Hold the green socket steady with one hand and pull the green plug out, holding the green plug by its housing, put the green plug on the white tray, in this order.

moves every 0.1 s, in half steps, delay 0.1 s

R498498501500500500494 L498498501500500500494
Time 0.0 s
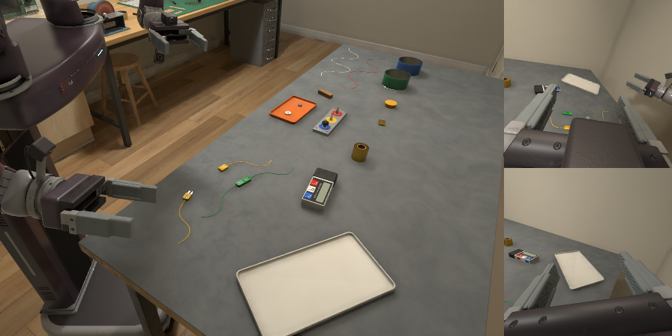C539 R459592341599507491494470405094e410524321 L459571459557507418419489442094e430499511

R504504514501496502500 L507508491508504499500
R513512536501492508488 L520522474523510497494
R525520559502486514500 L534538458537518495500
R532528578503480518481 L546552444548526495493
R534534588504478520500 L552560437554532495500
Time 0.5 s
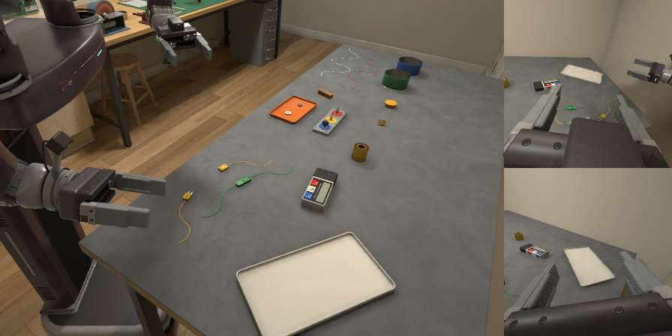C539 R463595350599515499503471404091e416524324 L464576452549521416414502450075e434497504

R534536592503476523493 L552562437556534494494
R532534593503476523500 L551562440553538493500
R532534593505476522494 L550562442552540494494
R531536591505478522500 L549564445550542494500
R531538589503478523493 L548564448546546496494
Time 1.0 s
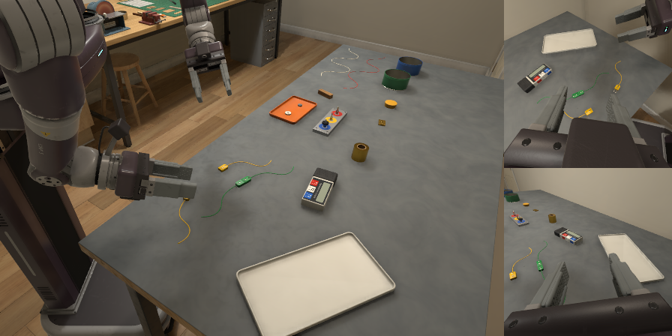C539 R472605374592534520529477407063e440523343 L479593435523558422403522488063e442494482

R532540586503476523500 L546568448544550497500
R532542586505476522494 L546570450542550498493
R530544583505478522500 L543574452537552500500
R531546580503478523494 L540578455534554503494
R529550575503476523500 L533582465532552504500
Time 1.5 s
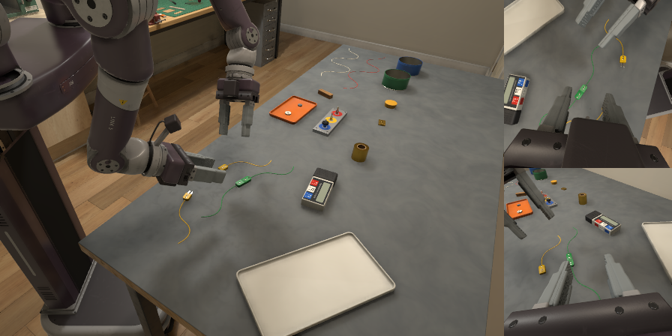C539 R481617396577550540551489415044e454522367 L490613420490583445411518542044e454507464

R528554566502478521494 L527584476528550506494
R523548549502482516500 L514574488522542506500
R515536531503486512500 L504556498518530506500
R506520515501492508500 L498532501510518502500
L496514502
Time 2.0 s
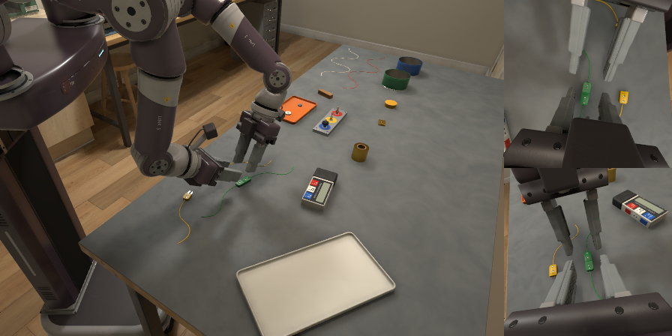C539 R488630410562559552565500424038e459527379 L495631416468590471433500575038e460538452

R498500501
hold
L499498503
hold
hold
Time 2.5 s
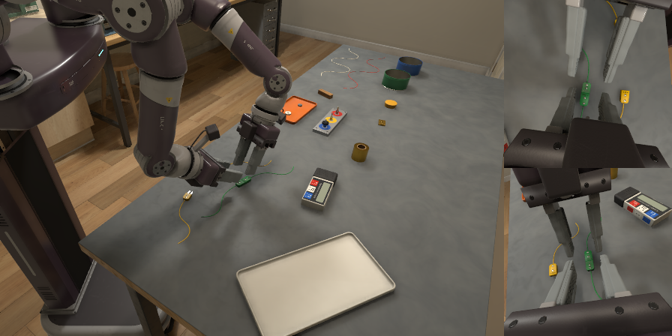C539 R488630410561559553565500424038e459527379 L495632416468591472434500575038e459541451

R496496502 L497496503
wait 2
R498498501
L496498502
R501500502500500500496 L496500502500500500496
R506512508 L502510504502500499500
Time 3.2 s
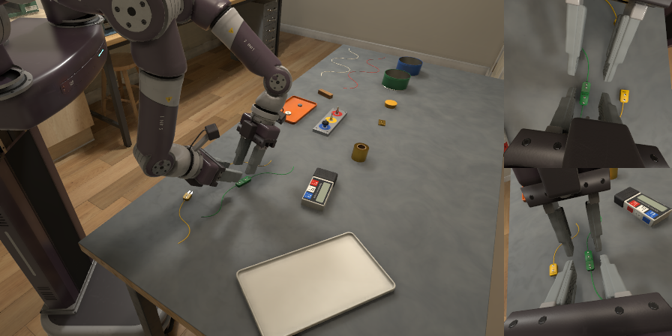C539 R488630410561559553565500424038e459527379 L495632416468591472434500575038e460541452

R512524514501498497500 L506522504503500497500
R514532518 L506530504503500497500
R513534516501498497500 L505530502503498497500
R507530512 L501526502502498495500
R503524507501500497500 L498522501
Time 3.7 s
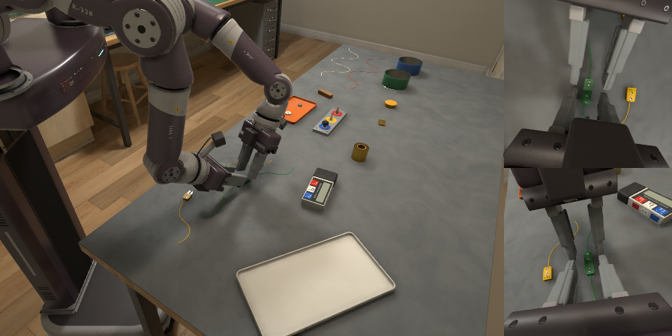C539 R492637413561558554566500425034e460534381 L497637416470592474434499575034e459548452

R500516504 L498514501501500497500
R499510503 L498508501
R501502502500498500500
hold
R499498503500500500500
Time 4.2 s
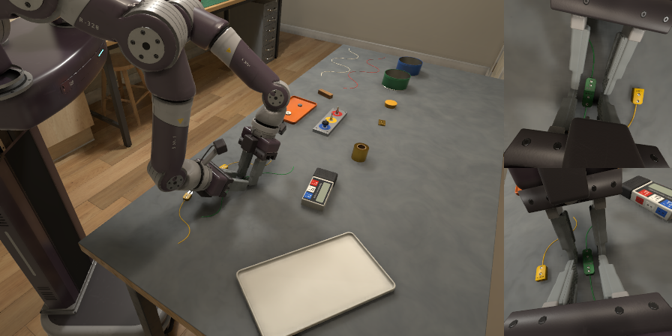C539 R492641414561557555567500426034e460539382 L497641416471593475434500575034e458552451

R498498501 L496498502502500499475
hold
L496498502500500500500
hold
hold
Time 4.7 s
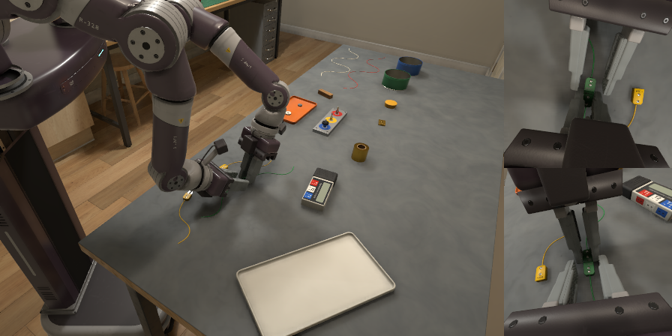C539 R492641414561557555567500426034e460539382 L497641416472593476434500575015e458552451

L496498502500500500493
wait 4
L494498502
hold
hold
R498498501500500500475
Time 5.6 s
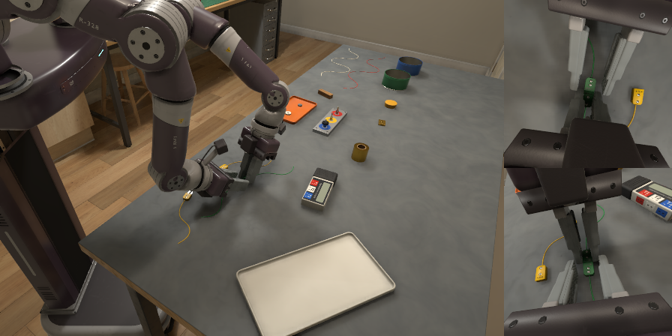C539 R492641414561557555567500426034e460539382 L497641416472593475434500575015e458552451

hold
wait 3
R497498499500500500494
R495498498
R491498493
R485498491
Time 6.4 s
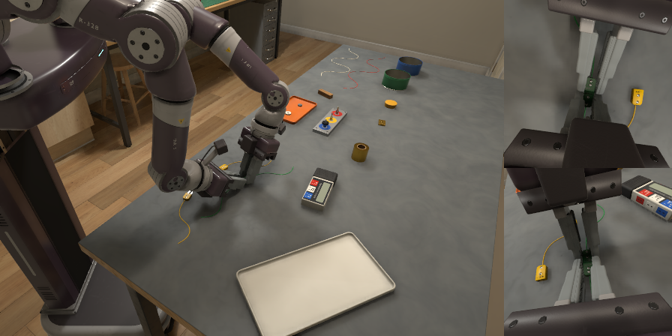C539 R492641414561557555567500426015e460539382 L497641416471593475434500575015e458552451

R481498486
R478496483
R481496486
hold
hold
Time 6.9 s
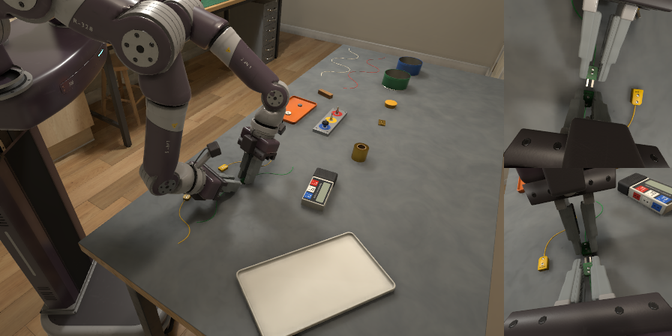C539 R489641411561557555567500426015e460539378 L497641416472593475434499575015e458552451

hold
hold
hold
R506474493494506496500 L496498502500500500519
R518452480490512491500
R537442459487520490500
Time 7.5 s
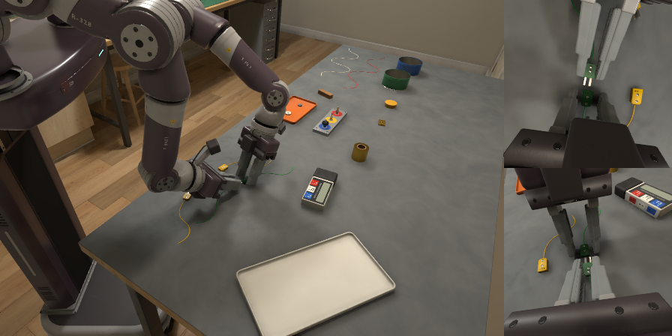C539 R490637409563558552565497424015e460537379 L497641416471593476434499575034e458551451

R557442439485526489500 L498494501499498498500
R571452425485530491500 L499478503498492501500
R575464419487532495500 L500458506494486502516
R577472414490536496500 L498438516492478506500
R577480414490538496500 L496424528490472506522
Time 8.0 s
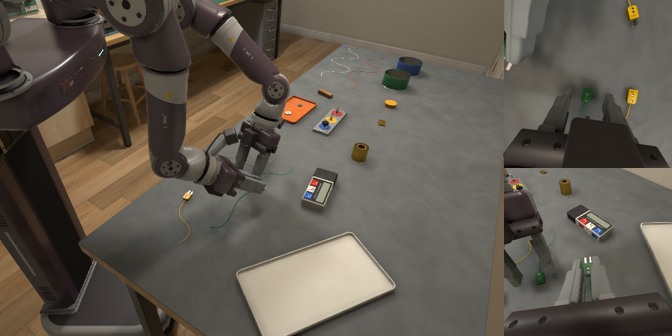C539 R507626391577557528544483412015e459524376 L497636417473592471428501570050e459545452

R577488414490538498500 L496420536490470506500
R574492413493540499500 L494426544490470508522
R576498412496542500500 L491434547490470508500
R574504413500546500500 L491440547490472508500
R572510414508550499500 L492454538492480506500
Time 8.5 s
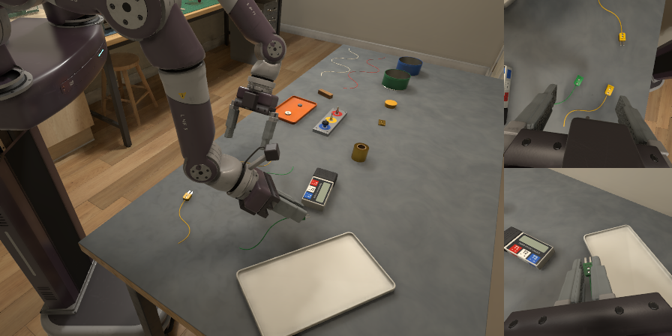C539 R527625368582557496511478403015e460524373 L496617427478587456412501547094e460521462

R569518415514554498500 L494470526495488504500
R564528419524560494500 L495486515497494503500
R560538425530564490500
R540540446521550489500 L498498501501500502500
R520536470508530494500
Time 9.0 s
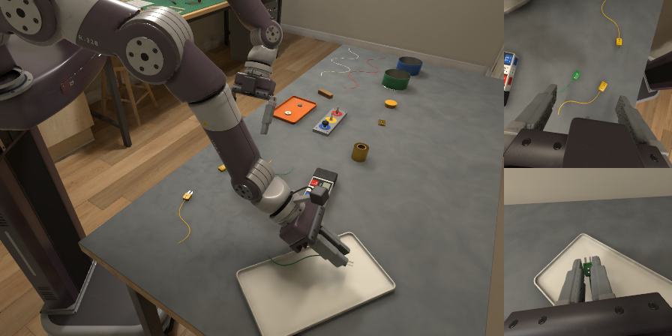C539 R546633347575557466461497408015e464539372 L496612432480585451408501539094e459514468

R505528487503514497500
R499522498
R496514502500502500500
R496508502
hold
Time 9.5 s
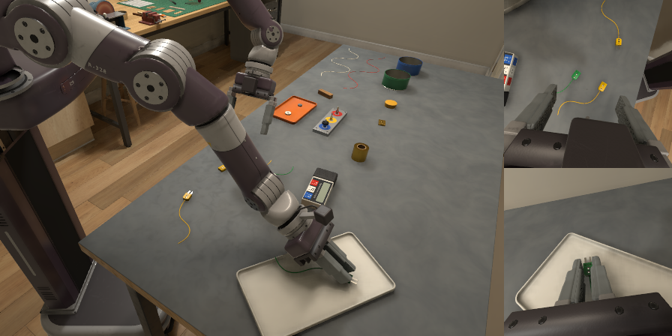C539 R547639344572557460452500412015e463551373 L495612432479585451408500539094e459514468

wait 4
R496496502
hold
hold
hold
R496500502
R496502502500500500519
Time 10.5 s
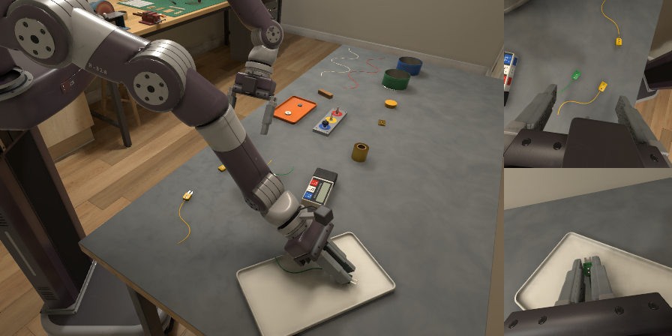C539 R547640344572557460452500412015e463551373 L496612432479585451408500539094e459514468

hold
hold
hold
hold
hold
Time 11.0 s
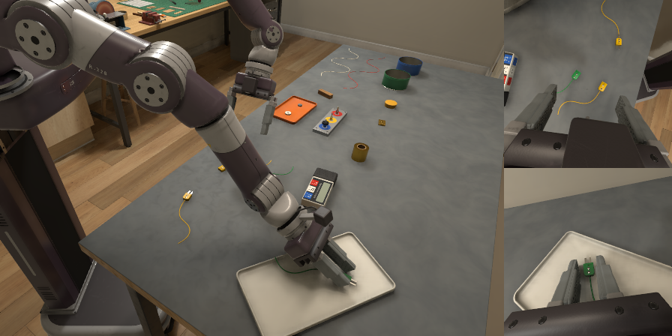C539 R547640344572557460452500412034e463552373 L496612432479585451408500539094e459514468

R496494502
R491476504502498506500
R482454510505496513516
R472432516510494520500
R462418522513494525522
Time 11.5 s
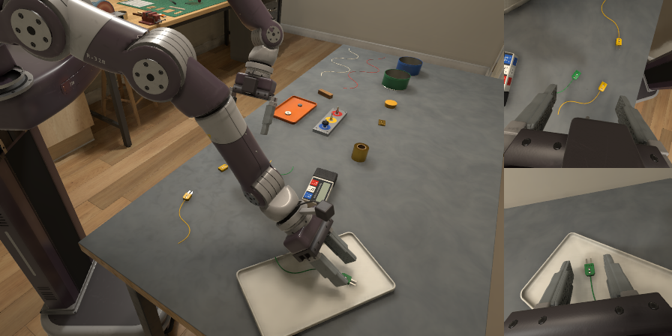C539 R546636345570561462453499412050e464544373 L496612432479585451408500539094e459514468

R454416526513494527500
R452424526513492525522
R461444521510494520500
R471462514506496515500
R482480508504498509500
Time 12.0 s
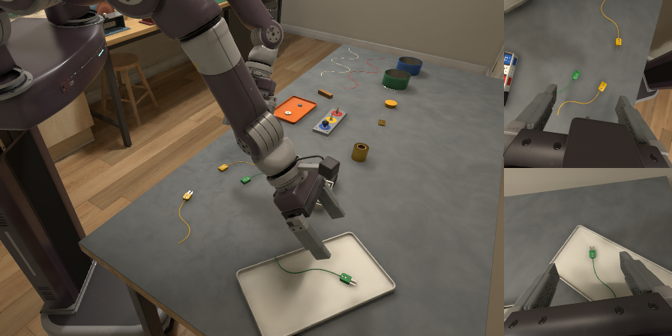C539 R536617351558577474459500409094e462516373 L495612432479585451408500539094e459514468

hold
hold
hold
hold
hold
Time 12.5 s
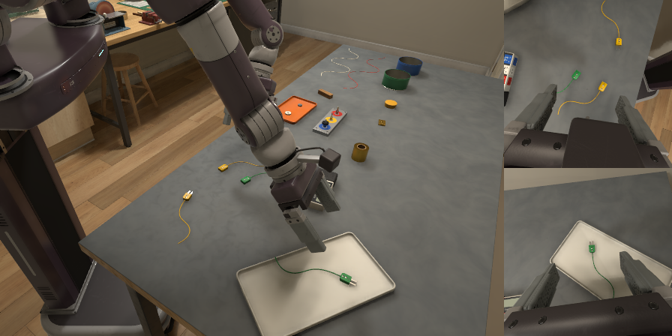C539 R534614352555580476459500409094e461512373 L496612432479585451408500539094e459514468

hold
hold
hold
hold
hold
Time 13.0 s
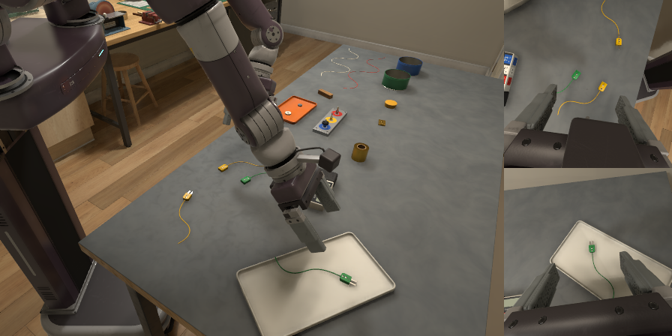C539 R534614352555580476459500409094e461512373 L496612432479585451408500539094e459514468

done
